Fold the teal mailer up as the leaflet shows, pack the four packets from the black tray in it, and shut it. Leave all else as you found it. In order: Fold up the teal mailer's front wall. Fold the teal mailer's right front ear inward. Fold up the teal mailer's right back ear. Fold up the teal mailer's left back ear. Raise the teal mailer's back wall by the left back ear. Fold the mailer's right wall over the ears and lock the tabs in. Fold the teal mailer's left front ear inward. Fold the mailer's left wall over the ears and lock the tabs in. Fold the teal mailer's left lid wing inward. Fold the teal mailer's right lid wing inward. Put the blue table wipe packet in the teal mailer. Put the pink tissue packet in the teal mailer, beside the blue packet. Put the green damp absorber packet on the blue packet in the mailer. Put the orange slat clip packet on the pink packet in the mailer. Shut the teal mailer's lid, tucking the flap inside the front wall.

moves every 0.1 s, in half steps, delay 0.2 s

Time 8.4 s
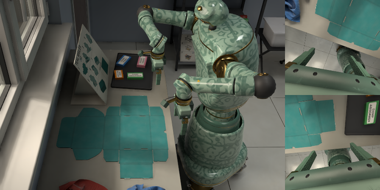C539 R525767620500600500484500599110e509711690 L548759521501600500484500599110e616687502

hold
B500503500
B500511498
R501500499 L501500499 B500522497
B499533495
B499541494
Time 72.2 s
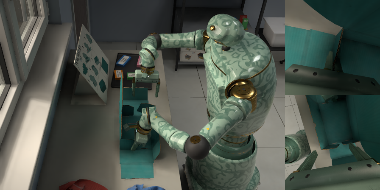C539 R511767583495597477400494494102e522737660 L498804525469595498495500600003e558736468

R508512601477498505500e579548620
R508534592477498505500
R505558571479498503500
R504576545481498503500
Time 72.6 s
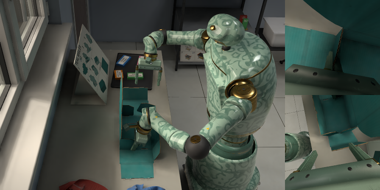C539 R514766604492592461401489495102e534744685 L498804525469595498495500600003e558736469

R503592519487498504500
R500596497493498504500
R500570479
R500538467
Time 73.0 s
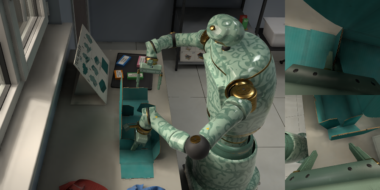C539 R515780612490586451401485495102e553756699 L498804525469595498495500600003e558736468

R499522460e492530467
R499518460500502503500e492530467
R502506460499502514500
R508492461499500528500
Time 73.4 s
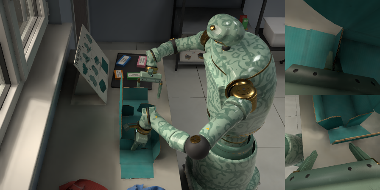C539 R515790607489586450401484494102e554764695 L498804525469595498495500600003e558736469

R509484457501500534500
R508484452503502533500
R505484449509504527500
R504482445512506522500 L499526499499500496500
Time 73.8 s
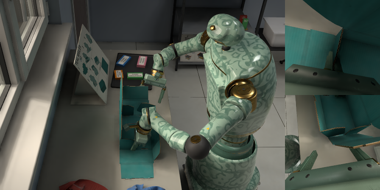C539 R517789597472582450406466495102e554769690 L498804525469595498495500600003e558736468

R503482441515506516500
R502484434518504514503e447508400 L498528504497500497505
R495490432522502510503e446498393 L501532507496500498505
R482494433524500505500 L504534507494500497505
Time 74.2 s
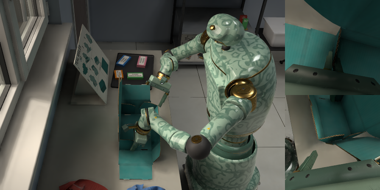C539 R518785589456579458412452501102e548773678 L498803524470595500494498600004e559736468

R473494432524496503500
R464492446518498499500
R457498458510500496500
R455502471504500496500 L504526507503502497505
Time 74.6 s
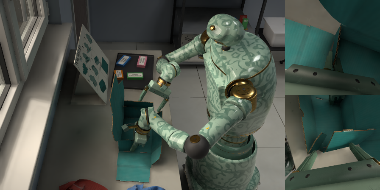C539 R514783576453583470414450496105e538771659 L497804524469595497493501600004e557736469

R468502486
hold
R497502500500500500500
hold
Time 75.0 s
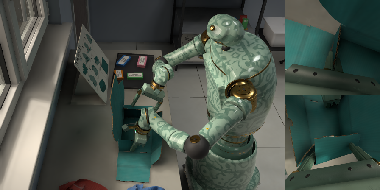C539 R508783571454585473413452495105e534768651 L497804524469595497493501600004e557736469

hold
hold
R518502511499500501500 L505526506
R536502522497498503500 L504526504
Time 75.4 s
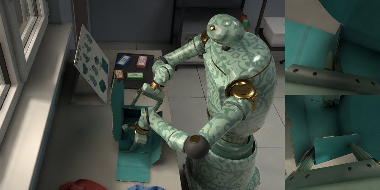C539 R508783571454585473413451495105e534768651 L497804524469595497493501600003e557736469

R542504532494496503500
R536508537493496501500 L504526502
R528512545489494497500
R520514549486492494500e543520577
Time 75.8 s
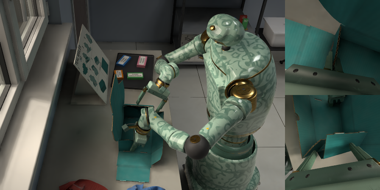C539 R513783575452583470414449495105e537770656 L497804524469595497494501600003e558736469

R509516551485490489500
R503516548486492488500
R507512529488498490500
R518508505491506490500
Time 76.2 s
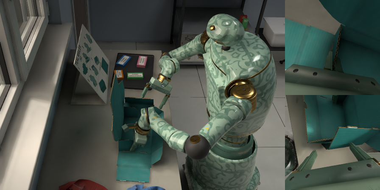C539 R518785585457581460413451496105e545773671 L497804524469595497494501600003e558736469

R524504494492510491500
R524502491495510491500
R514502495
hold
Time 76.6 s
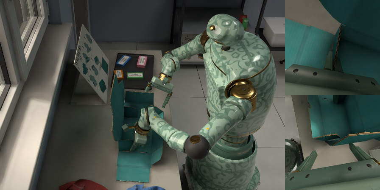C539 R523786588461580455409458502105e550774678 L497804524469595497494501600003e558736469

R499502499500500500500
hold
hold
R506502483505502509504
R511502468510504520500
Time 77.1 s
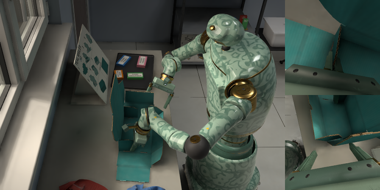C539 R524787588462581455409459504105e550775677 L497804524469595497494501600003e558736469

R509498457513506523500
R501496456515508519500
R495494456515508513500
R494494457514508509500
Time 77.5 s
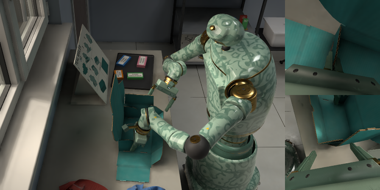C539 R526787583452578461414449504109e548778668 L497804524469595497494501600003e558736469

R488494460511508506500
R480494464510506502500
R473494470509504498500
R466494474506502495500
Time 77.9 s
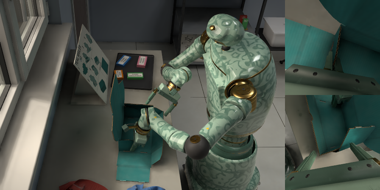C539 R524785574443577472419442504109e545780651 L497804524469595497494501600003e558736469

R463494477505502490500
R461496478503502489495
R458496481502502487500
R460498485501502489500
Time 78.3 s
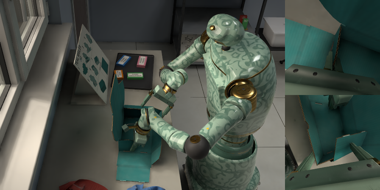C539 R518784569446581477417445504109e542777643 L497804524469595497494501600003e558736469

R472498490500500492500
hold
hold
hold
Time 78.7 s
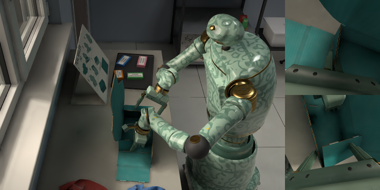C539 R512783566451585479413451504104e539774639 L497804524469595497494501600003e558736469

hold
hold
R499516493505504487491
R501526489511506474487e484476479
R500528492516508467500e461450484
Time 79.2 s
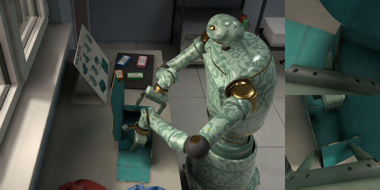C539 R511783566452585478413452504104e539774639 L497804524469595497494501600003e558736469

R499526499519508467497e452434492
R497524506519508467500e458436492
R498522510519506467496e466440496
R501520516517502465500
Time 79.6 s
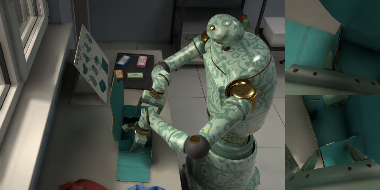C539 R512787565470595490405470505089e532765636 L497804524469595497493501600003e558736469

R502520520515502462492
R509524524509500462500
R516528529503500462488
R523522531500500462500
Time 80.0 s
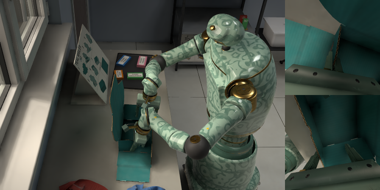C539 R512791567494600501400494505078e527755635 L497804524469595497493501600003e558736469

R523512525499502463493 L504526499
R522508521501502469500
R518508516501502475493 L504526496
R515508513501500477500
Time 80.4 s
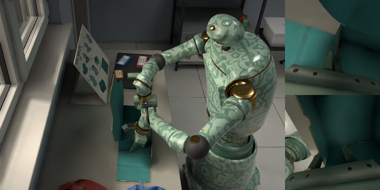C539 R517794572520598501402520504059e527755638 L497804524469595497493501600004e558736469

R515508513502500479500 L505526493
R509508510503502486500
hold
R503506506
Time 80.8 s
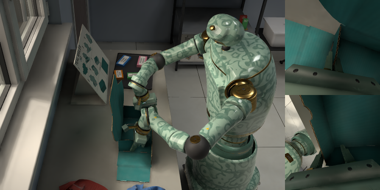C539 R520795574535594501407535504052e527755640 L497804524469595498493500600004e558736468

hold
hold
hold
hold
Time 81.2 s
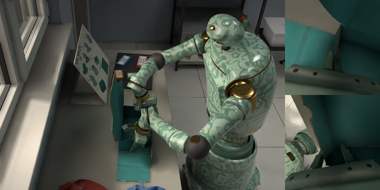C539 R521795574538593501407537504052e527755640 L497804524469595498494500600004e558736468

hold
hold
hold
hold
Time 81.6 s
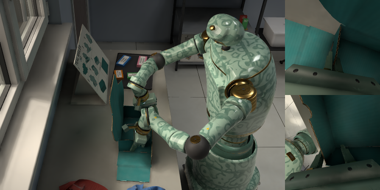C539 R521795574538593501407537504052e527755640 L497804524469595498494500600004e558736468

hold
hold
R500504508
R501506510
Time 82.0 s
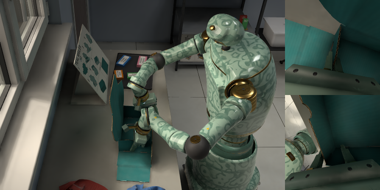C539 R521795574538593501407537504052e527755640 L497804524469595498494500600004e558736468

R504514510e507516505
R508526509502502496500
R511536509503502494500 L504526496
R511538509 L506526500
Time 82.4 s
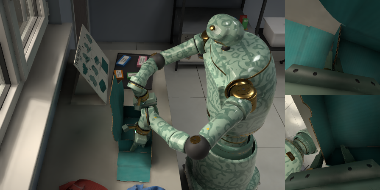C539 R521795574537593501407537504052e527756640 L497804524469595498494500600004e558736468

R508532509503504494500
hold
hold
hold
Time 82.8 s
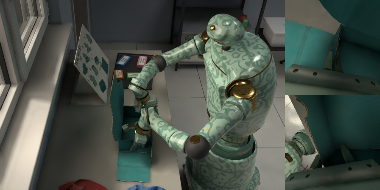C539 R522798574537593501407537503052e528759640 L497804524469595498494500600004e558736469

L506514500
L506506500502502496512
L504504502
hold
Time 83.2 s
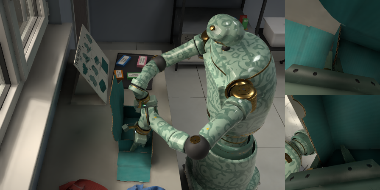C539 R521799574536593501407536504051e528759640 L497804524469595497494501600004e558736469

L501504501
R511518506501502489504 L501500501
R511502498 L506476500
R510482488499502490508 L511448501
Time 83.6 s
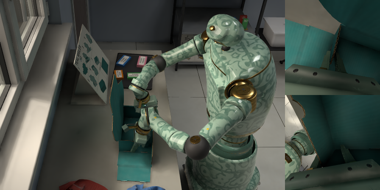C539 R521799575536593502407536504051e528759640 L498804524470595498494500600016e558736468

R501456480497502497500 L518426499
R483434478497502508508 L526424496500502497500
R466424480496500517500e481450485 L536428483501508486500
R457430482496500522517 L548436470500514476495
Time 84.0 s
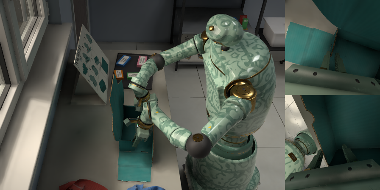C539 R522795573538593501407537505061e527755639 L500795524470596498494500600016e559731466

R445446488497500527500 L563452462500514473500
R438462491500500533504 L574468460500510473497
R439490496503500536500 L585488460500504476500
R448520496501500534500 L587502462500502479497
